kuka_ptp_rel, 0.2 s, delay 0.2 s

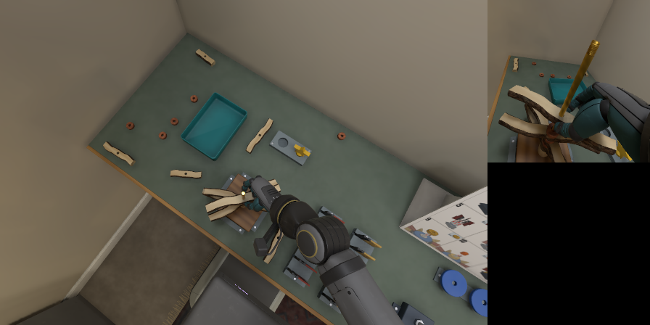R joints 56 49 87 123 -24 29 -5, 371 234 198, -33 27 -91, 63 77 0, 9, tips 14 24 104, 13 53 105, 6 38 53. Torso joints 572. Base. Camera 334 216 729, 19 13 -97, 58 -82 0

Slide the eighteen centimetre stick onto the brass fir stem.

PTP_REL {A1 -0.73, A2 0.24, A3 -0.96, A4 -0.09, A5 -0.23, A6 -0.59, A7 -0.19}
GRIP(0.0)
SET_thumb({thumb_x -0.5, thumb_y -6.1, thumb_z 2.0})
SET_index({index_x -1.6, index_y 6.3, index_z 3.0})
